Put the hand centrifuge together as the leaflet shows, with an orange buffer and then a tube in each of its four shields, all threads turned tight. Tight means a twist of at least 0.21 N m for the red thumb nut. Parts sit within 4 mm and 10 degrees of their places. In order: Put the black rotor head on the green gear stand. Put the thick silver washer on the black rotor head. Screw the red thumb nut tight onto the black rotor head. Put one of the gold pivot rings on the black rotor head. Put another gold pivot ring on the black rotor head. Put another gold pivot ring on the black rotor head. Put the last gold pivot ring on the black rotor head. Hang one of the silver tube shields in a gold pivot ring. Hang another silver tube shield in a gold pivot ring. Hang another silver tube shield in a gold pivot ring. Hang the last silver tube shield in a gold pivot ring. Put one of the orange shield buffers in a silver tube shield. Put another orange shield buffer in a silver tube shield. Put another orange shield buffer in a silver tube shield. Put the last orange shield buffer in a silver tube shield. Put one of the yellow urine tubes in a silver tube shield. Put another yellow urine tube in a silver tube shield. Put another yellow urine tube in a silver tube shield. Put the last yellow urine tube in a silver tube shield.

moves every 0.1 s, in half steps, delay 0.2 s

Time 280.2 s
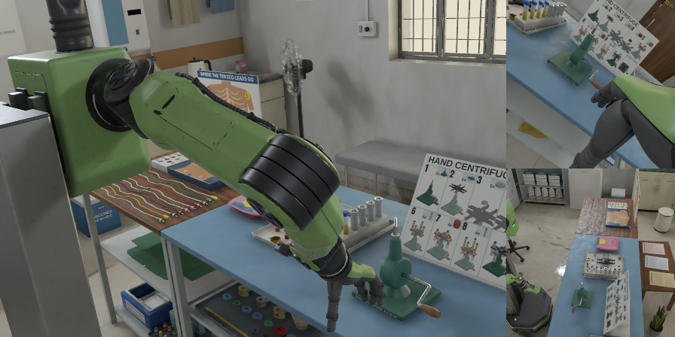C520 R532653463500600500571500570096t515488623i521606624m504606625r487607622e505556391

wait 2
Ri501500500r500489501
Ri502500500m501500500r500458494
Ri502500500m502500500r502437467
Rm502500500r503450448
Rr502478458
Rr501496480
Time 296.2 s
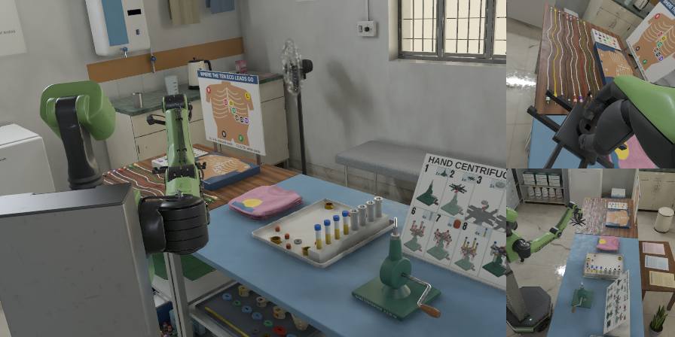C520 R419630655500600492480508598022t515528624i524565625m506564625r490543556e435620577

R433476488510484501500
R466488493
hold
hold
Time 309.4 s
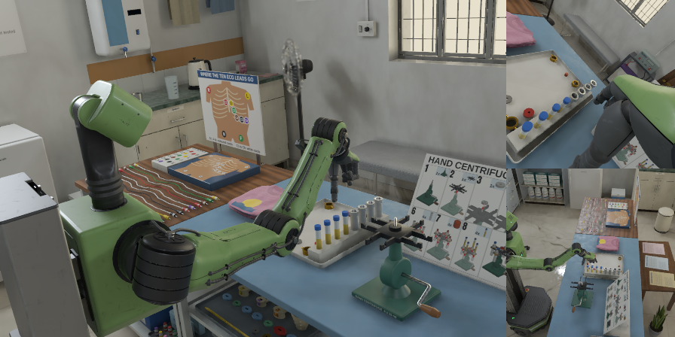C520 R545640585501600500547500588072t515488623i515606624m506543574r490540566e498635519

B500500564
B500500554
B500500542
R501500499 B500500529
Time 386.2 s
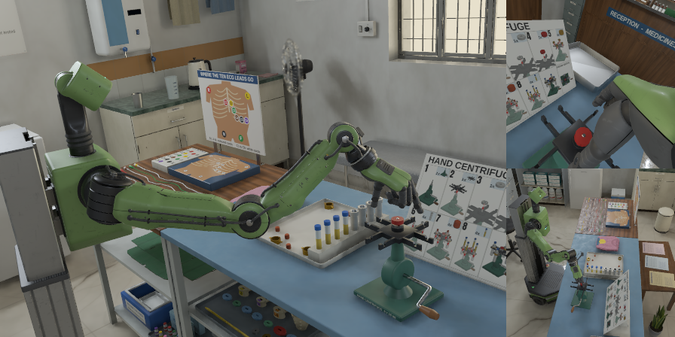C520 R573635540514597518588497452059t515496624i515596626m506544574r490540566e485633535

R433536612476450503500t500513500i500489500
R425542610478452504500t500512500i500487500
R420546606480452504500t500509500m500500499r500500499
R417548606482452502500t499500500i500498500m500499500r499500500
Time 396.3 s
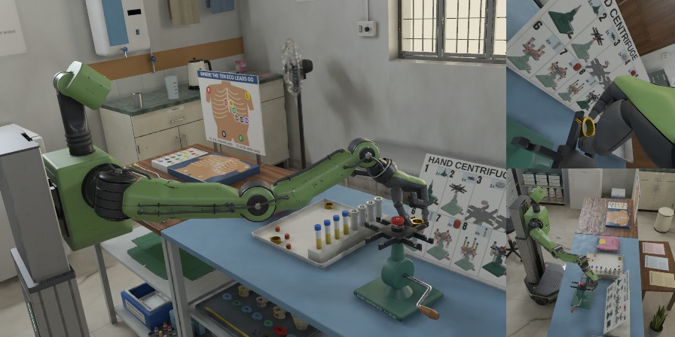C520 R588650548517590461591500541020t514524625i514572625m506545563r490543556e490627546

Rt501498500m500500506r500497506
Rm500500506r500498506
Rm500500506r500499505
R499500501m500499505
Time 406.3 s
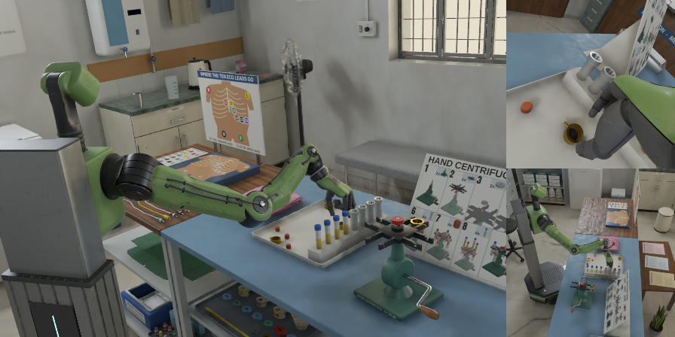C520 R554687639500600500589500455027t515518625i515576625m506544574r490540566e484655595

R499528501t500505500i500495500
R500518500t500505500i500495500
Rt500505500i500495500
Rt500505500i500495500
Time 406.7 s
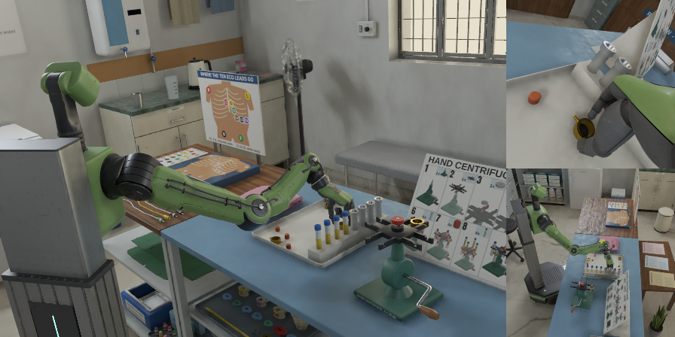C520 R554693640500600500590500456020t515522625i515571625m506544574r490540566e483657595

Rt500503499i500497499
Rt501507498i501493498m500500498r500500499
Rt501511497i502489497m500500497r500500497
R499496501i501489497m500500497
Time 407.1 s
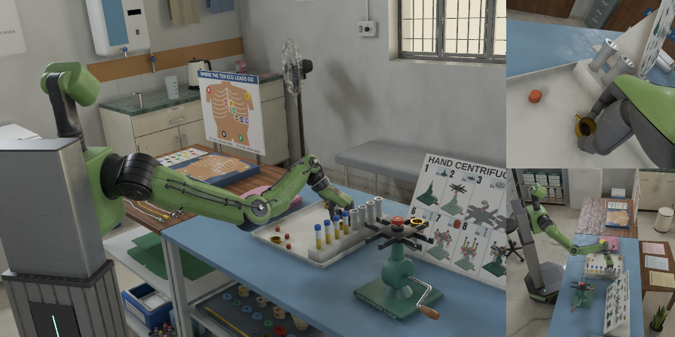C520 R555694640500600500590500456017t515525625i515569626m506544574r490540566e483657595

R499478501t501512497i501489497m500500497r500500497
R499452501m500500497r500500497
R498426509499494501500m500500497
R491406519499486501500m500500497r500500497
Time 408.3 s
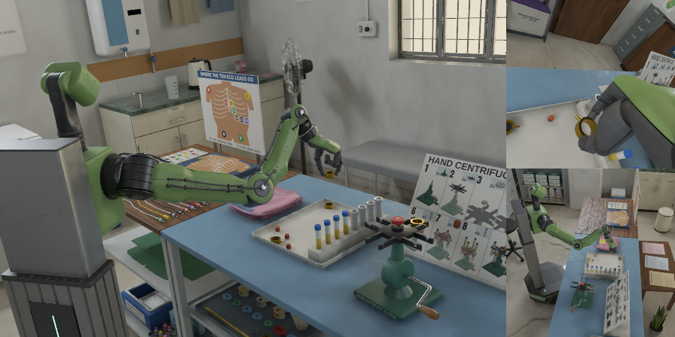C520 R546647652499600500600501493016t515526624i515568625m507545563r490542557e487642605

R493474507
hold
hold
hold
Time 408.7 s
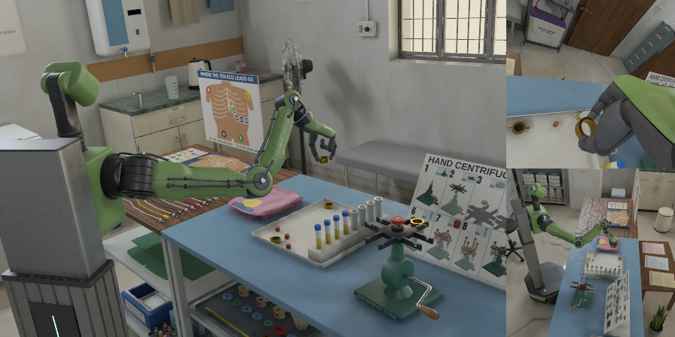C520 R544640654500600500600500501016t514526624i515568625m507545563r489543556e487639608

R499498501
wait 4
Rt502511497 B500500497
R499498501500498500500 B500500487
B500500472
R503498497501500499500 B500500456
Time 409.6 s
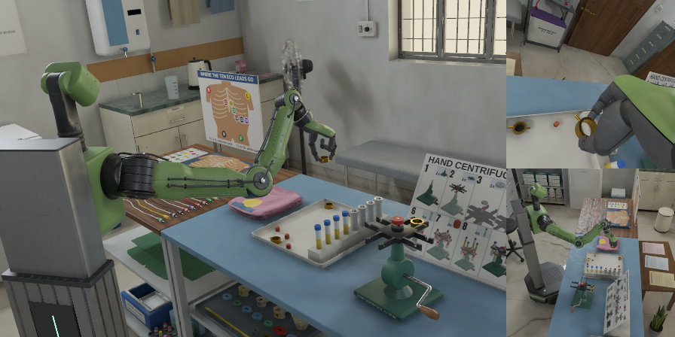C520 R545640654500600500600500500016t515526624i515568625m507545563r489543556e487639606

B500500443
B500500433
R500498497 B500500427
R500498497500500500500 B500500423
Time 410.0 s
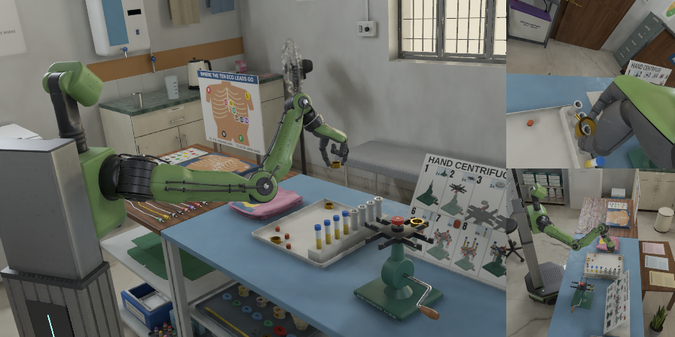C520 R553640634500600500599500490016t515526624i515568625m507545563r489543556e491639594

B500500422
B500500425
R499500501 B500500431
B500500441
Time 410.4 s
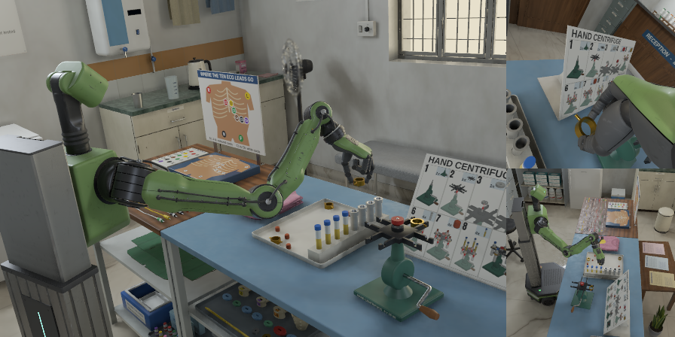C520 R563639587500600500594500466016t515526624i515568625m507545563r489543556e493639560

B500500453
R497500503 B500500466
B500500481
R499500504
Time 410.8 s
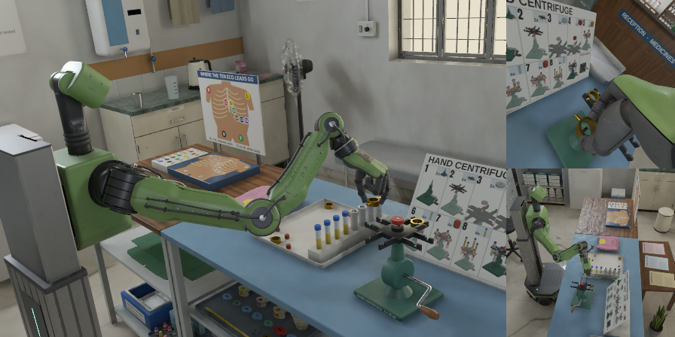C520 R564639558500600500588500453016t515526624i515568625m507545563r489543556e491639545

hold
hold
hold
hold
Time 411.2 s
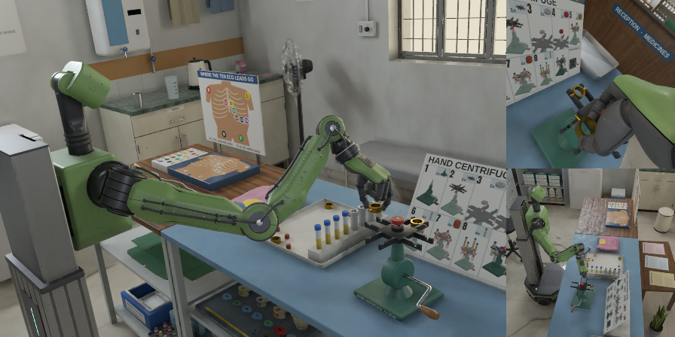C520 R564640552500600500586500450016t515526624i515568625m507545563r489543556e490639541

R499516499500504500500
R499534499501510501500
R499536499500510503500
R500526500
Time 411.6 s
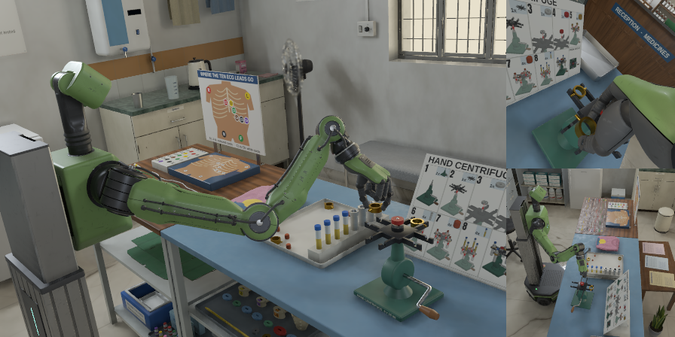C520 R564640552500600500586500449016t515526624i515568625m507545563r489543556e490639541

R500520500500504500500
R499520501500506500500t501509498i501492498
R499518501t500503500i500497500
R500518500500504500500t500499500i500501500
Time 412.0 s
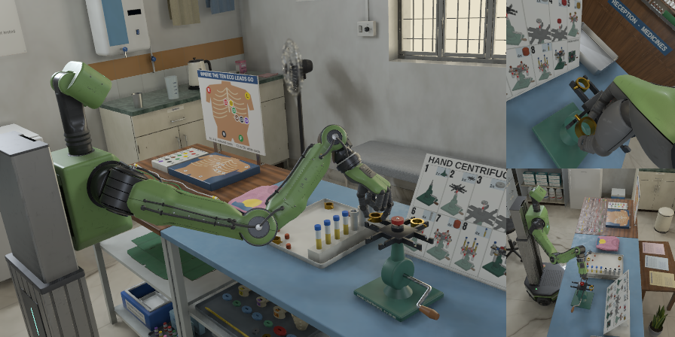C520 R564647552499600500583501445016t515526624i515568625m507545563r489543556e489642541

R500510500t500498500i500502500
Rt500497500i500503500
hold
Rt500497500m500500502r500499502
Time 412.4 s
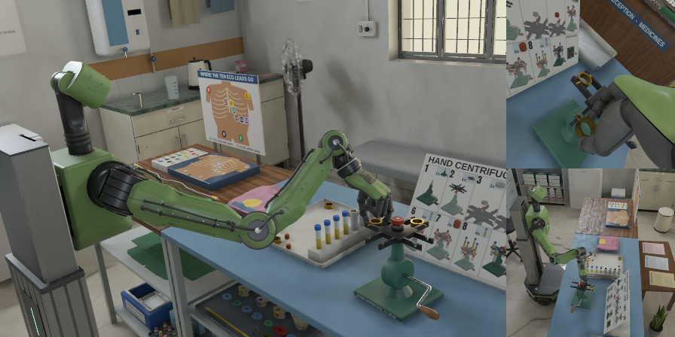C520 R563650552499600501582501442019t515524624i515570625m507545563r489543556e488644540

R500500500i500501500m500499506r500499505
Ri500501500m500500506r501497506
Rm500500506r501498506
Rm500500505r500499505
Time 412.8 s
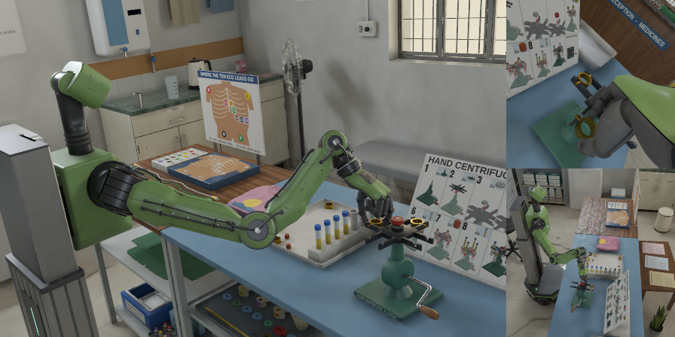C520 R563650552499600501582501442022t515521624i515572625m507544567r489542559e488644540

Rm500499504r500500504
R500500497
Rm500500502
hold
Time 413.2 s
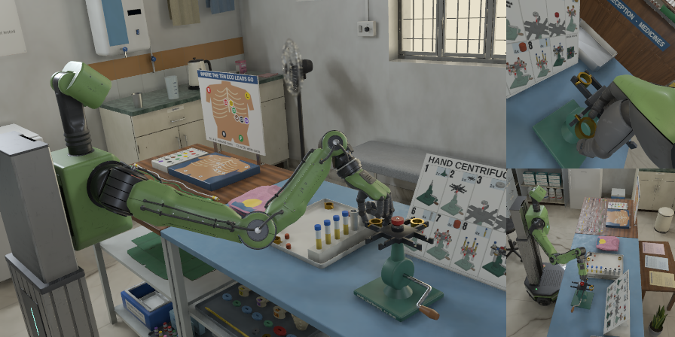C520 R563650552499600501582501442023t515521624i515573625m507543573r490540566e488644540

hold
R499478501500494500500t500497500i500503500
R497456506499488499500
R491450524496476496500
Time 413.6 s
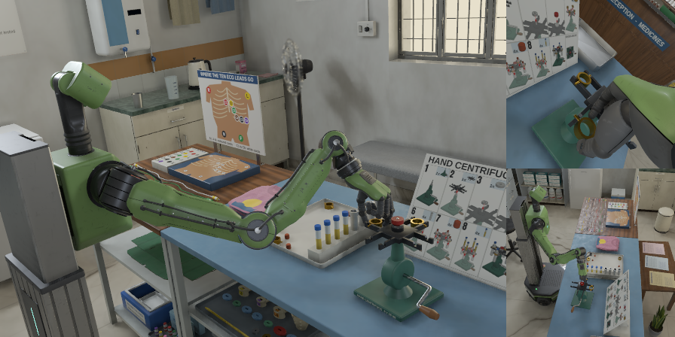C520 R564650552499600501582501442023t515521624i515573625m507544574r490540566e488644540

R481462553490464496500
R467490587483450495500
R453516608480442495500
R441538616480440498500
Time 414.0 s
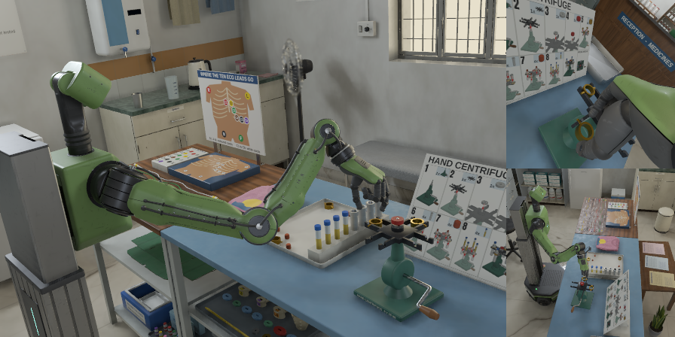C520 R560642561503600494593495465027t515518624i515576625m507544574r490540566e489644544

R435546611482444499500
R430552607486446501500
R426556603489450503500
R421556602492452503500
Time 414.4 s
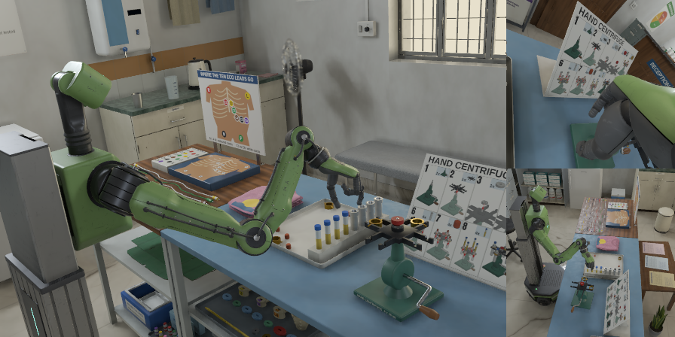C520 R547650583509598483599491506027t515518624i515576625m507544574r490540566e482657553

R420556597493452505500
R417558595495454506500
R417562592496456507500
R417564589499456507500
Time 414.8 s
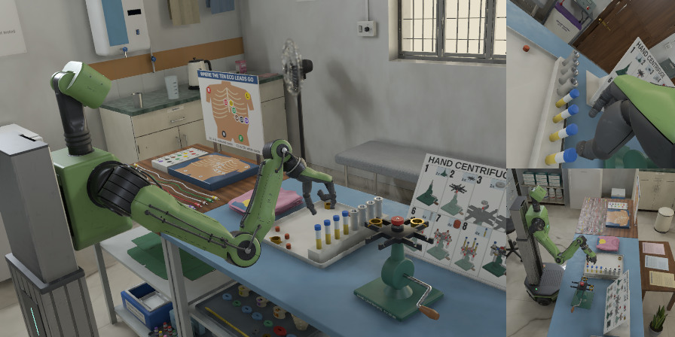C520 R531662602513597482592495539027t515518624i515576625m507544574r490540566e472670563

R417562589499456507500
R416562583502458507500
R420558579503462506500
R435546560503470506500
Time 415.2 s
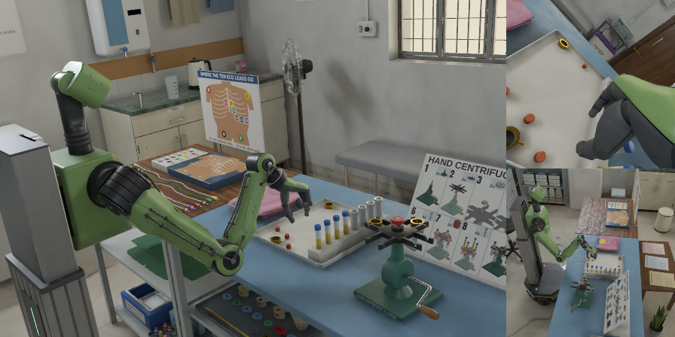C520 R514675619514598485576499565027t515518624i515576625m507544574r490540566e458680572

R453530543502480504500
R476516524503490503500
hold
hold
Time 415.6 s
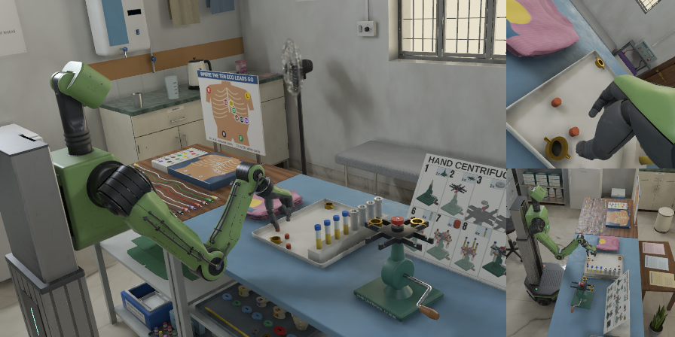C520 R504682629513598489564500577027t515518624i515576625m507544574r490540566e448684577

R499500501500500500500
R499502501
R496516502500498500500
R494532503
R494540503500498500500
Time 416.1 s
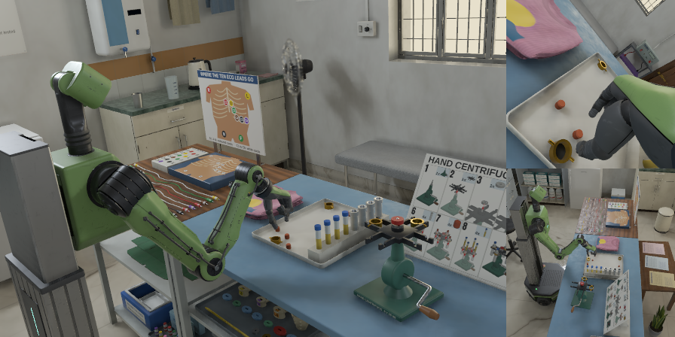C520 R504682629513598489564500577027t515518624i515576625m507544574r490540566e447685577

R496538502500498500500
R497534500
R503528500
R517516494500506500500
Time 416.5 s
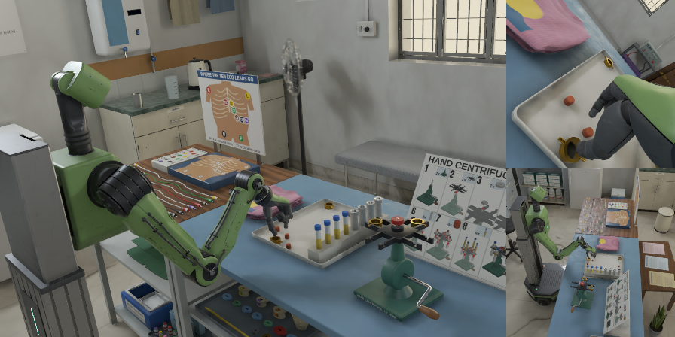C520 R503689630513599489563500578027t515518624i515576625m507544574r490540566e444687575

R531506487500512500500
R542500484500516500500
R543498482500516500500
R543498482500516500500
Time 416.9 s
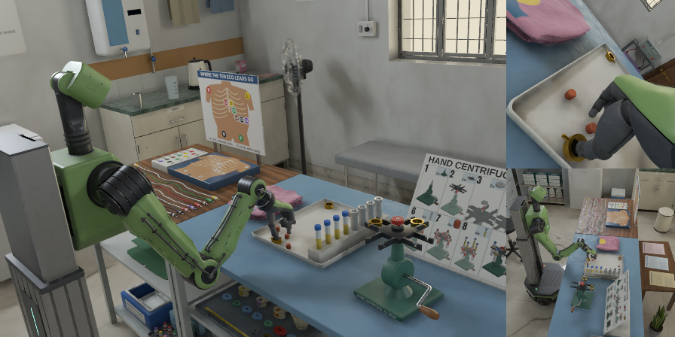C520 R506693628513599489566500575027t515518624i515576625m507544574r490540566e444688573

R542500481500514500500
R543500482501514499500
R543500482501514499500
R543500482500514500500
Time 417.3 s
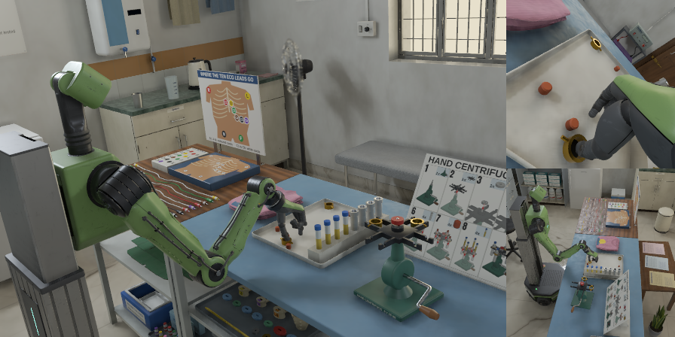C520 R516693624511598487575501567027t515518624i515576625m507544574r490540566e452685570

R542500481500514500500
R540498482500512500500
R536496484500510500500
R522480490500508500500
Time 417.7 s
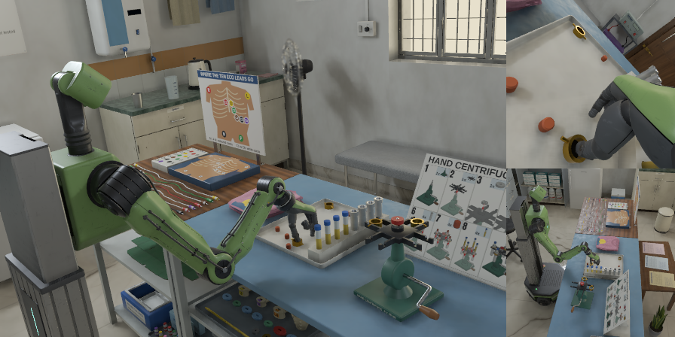C520 R524693621510599486581500559027t515518624i515576625m507544574r490540566e457682568

R507464495
R501448499
R500446497
R501464499500502500500
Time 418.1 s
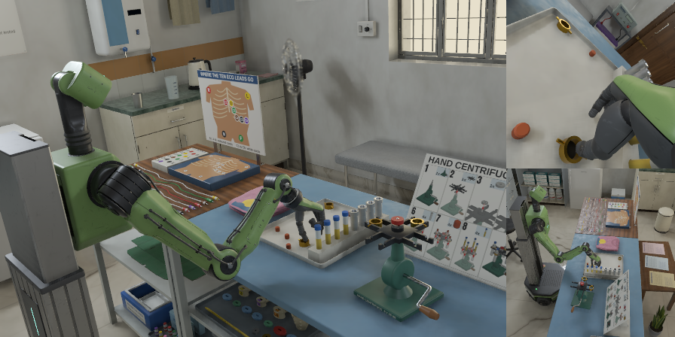C520 R528690619509599486584500555027t515518624i515576625m507544574r490540566e460680568

R500486500
R500500500500500500500
hold
R496502499500500500500
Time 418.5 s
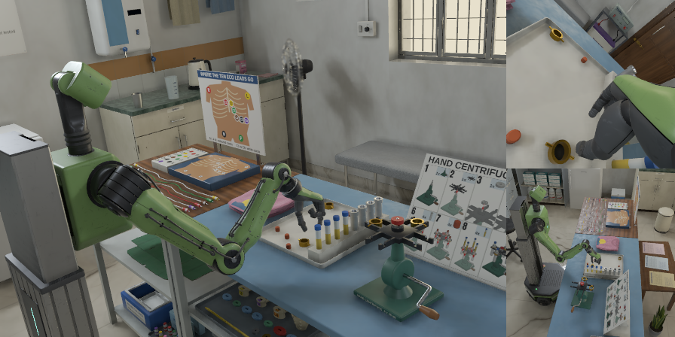C520 R528682619509599485584500554027t515518624i515576625m507544574r490540566e462677570

R477510490506508503500
R458522481509514505500
R461534481510516507500
R477540487509516505500t500505500i500496500
R491542495t500506500i500495500
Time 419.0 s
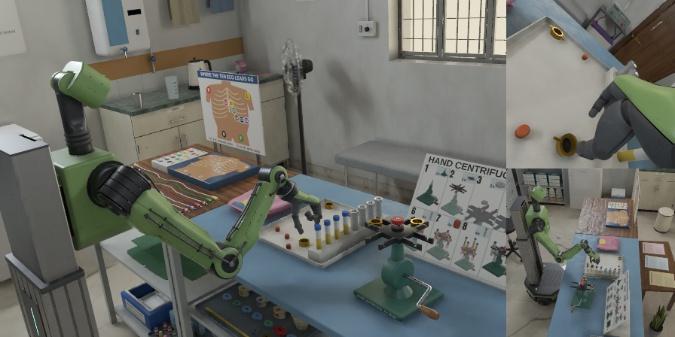C520 R524684617507599488587500550027t515518624i515576625m507544574r490540566e460680567

R496538499i500495500
R499522501500500500500t500505500i500495500
Rt500504500i500495500
Rt500504500i500495500
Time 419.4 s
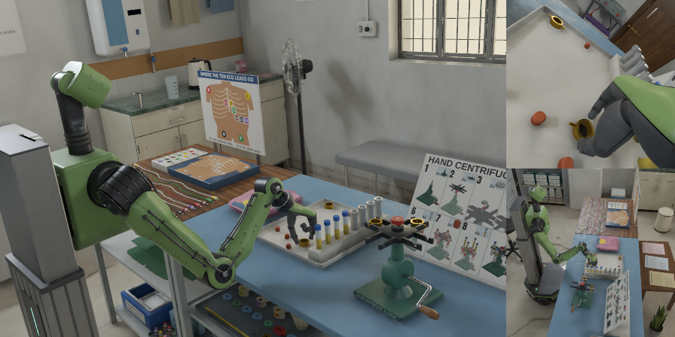C520 R521692616504600492590500544020t515523624i515571625m507544574r490540566e455684563

R500500500500500500500t500502499i500497499
Rt501506498i501493498m500500498r500500499
Rt501511497i502489497m500500497r500500497
R499500501500498500500t501512497m500500497
R499500501494490497500m500500497r500500497
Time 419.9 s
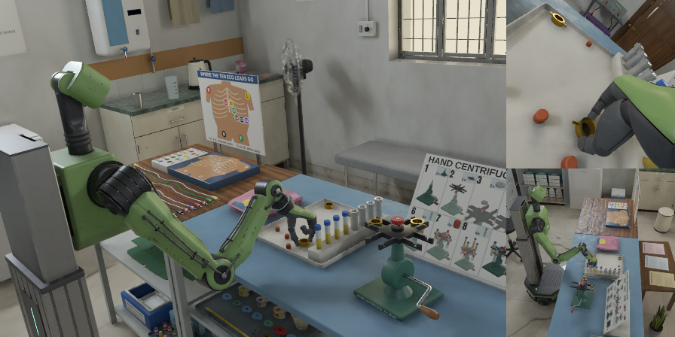C520 R521694616504600492590500544016t515525624i515568625m507544573r490540565e455684563

R497500503490480493500m500500497r500500497
R497500503481466488500m500500497
R496500504477458484500t501510498m500500497r500500497
R494500503476454481500
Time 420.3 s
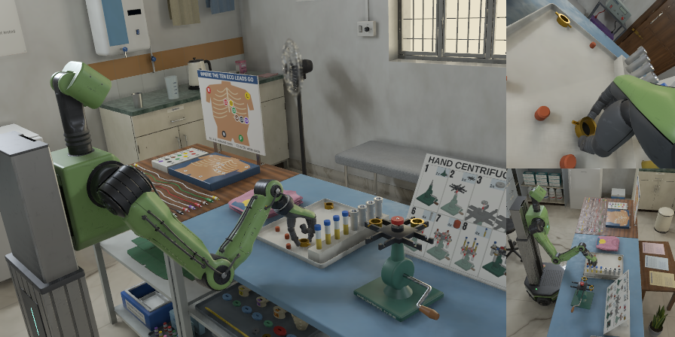C520 R521694616508599488585500552015t515526624i516568625m507544569r490540561e454685563

R494502503479456478500t500508498i500492498m500500498
R494502503485468484500t500503500i500497500m500500501r500500501
R496502502491482492500t500499500i500501500
R499502501496492496500t500498500i501502500
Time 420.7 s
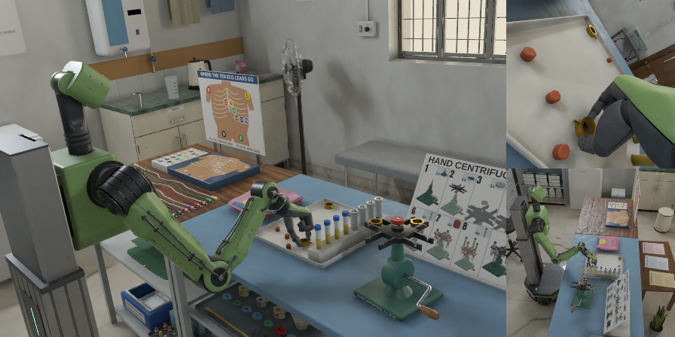C520 R521694616527594477565500576016t515526624i515568625m507544567r490540559e451687563

R500502500498494496500t500502500i500498500m499500506r500500506
R499500499t500507499i500493499m499500505r500500505
R497498500499498499500t501511498i501488498m500500501r500501501
R500500500499498499500t501512498i501487497m500500497r500500497
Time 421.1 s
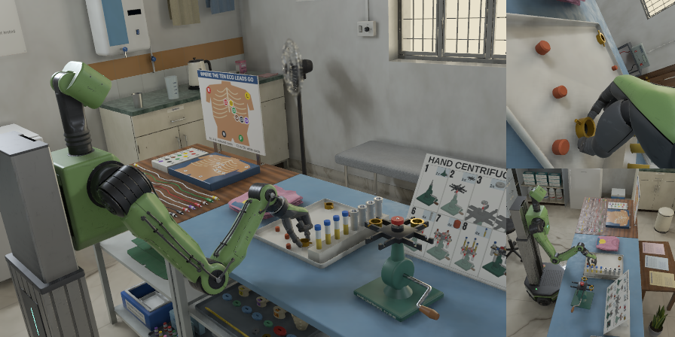C520 R520694616532592477560500580017t515524624i516569626m506544571r490540563e450687562

R501500501499498499500r500500497
R500500500499498499500m500500497r500500497
Rt501512497m500500497r500500497
Rm500500497
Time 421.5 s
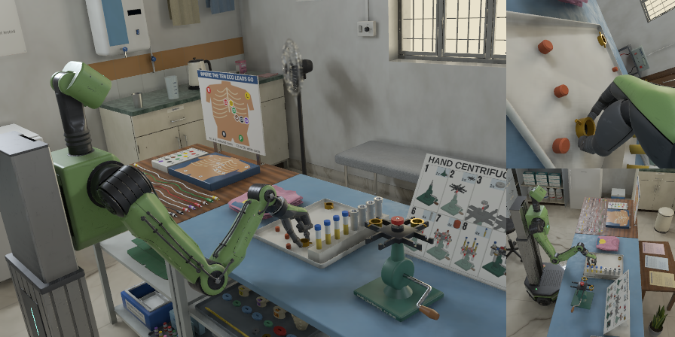C520 R520694616533591476559500581015t515526624i515568625m506544569r490540562e450687562

Rm500500497r500501497
R500496500
R500476500m500500497
R501454501500502500500m500501498r500501499
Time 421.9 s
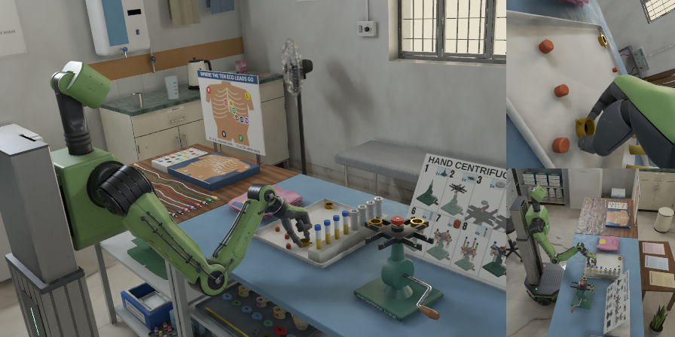C520 R520694616533591476558500581015t515526624i515568625m506544566r490541558e450687562

R510434509
R524424519
R543414531t500512497m500501499r500501499
R557408538499500501500
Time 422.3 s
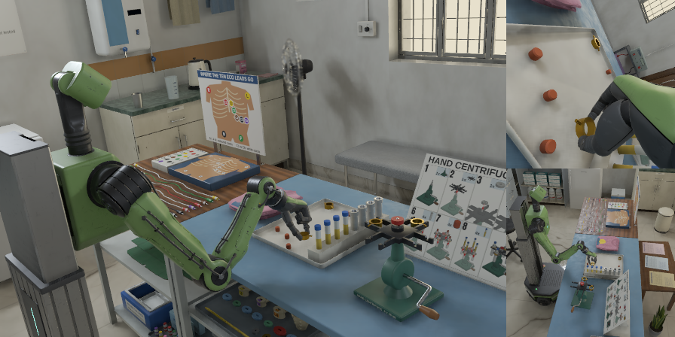C520 R521686617533591476559500581016t515526624i515568625m506544563r490542557e454685565

R563402544
R563400546499498501500
R562400545499496501500
R562400545500494500500
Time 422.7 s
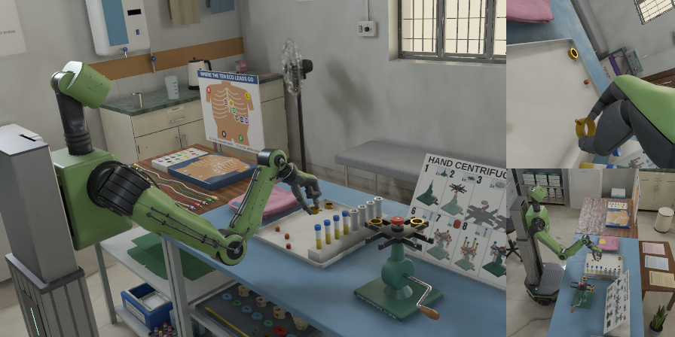C520 R532667624532591476559501581016t514526624i515568625m506545562r490543556e466671578

R556402543501494499500
R550406537501494499500
R538424529
R525448520503496497500
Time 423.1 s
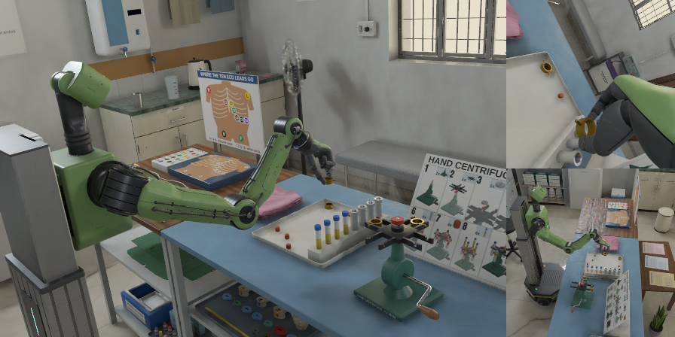C520 R544647633532592476556502583016t514526624i515568625m506545562r490543556e476649589

R512476511
R504492504
hold
hold
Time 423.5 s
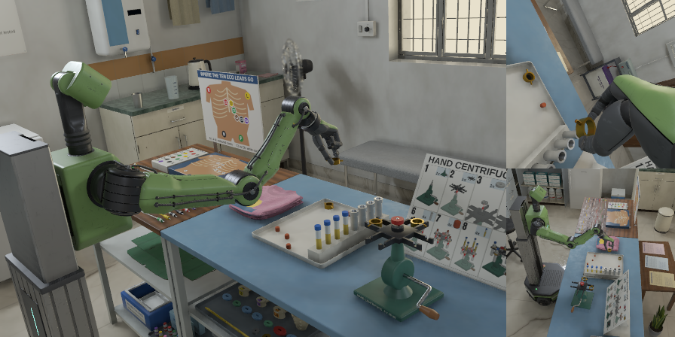C520 R550636637533592478554501584016t514526624i515568625m506545562r490543556e479636593

B500500499
B500500492
B500500480
R500498497 B500500465
R501498496 B500500452
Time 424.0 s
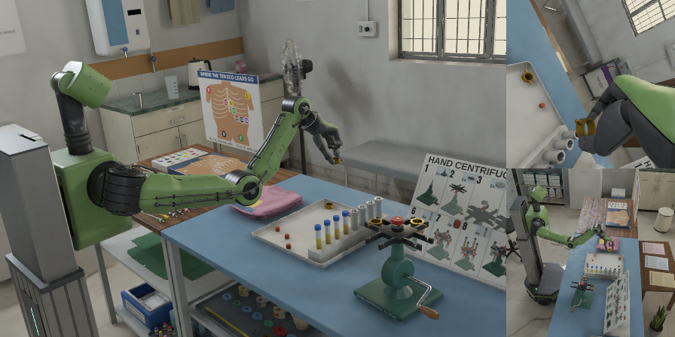C520 R551636636533592478555501584016t514526624i515568625m506545562r490543556e479636590

B500500440
R500500497 B500500431
B500500425
B500500422
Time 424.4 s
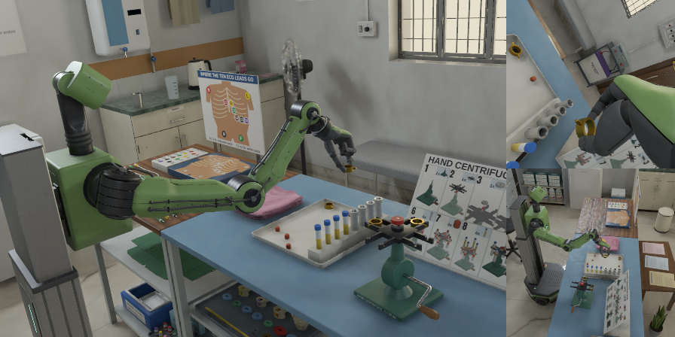C520 R559636608530592473566501575016t514526624i515568625m506545562r490543556e482636572

R500498500500500500500 B500500422
B500500424
B500500429
B500500437
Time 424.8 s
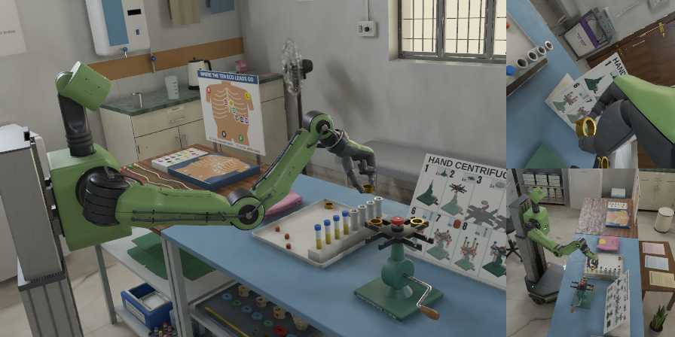C520 R563636570524592468580501561016t514526624i515568625m506545562r490543556e480636553

B500500448
R499500501 B500500461
R499500504 B500500475
B500500489
